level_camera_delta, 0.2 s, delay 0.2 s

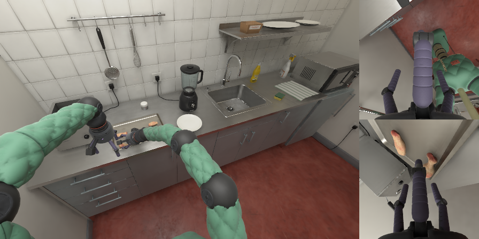R -365 770 617, -74 62 27, 58 79 -21, 66. L -314 564 408, 0 100 0, 93 0 36, 102. Camera 830, 0 68 73, 100 0 0

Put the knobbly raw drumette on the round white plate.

R483513516500500500500 L500500500
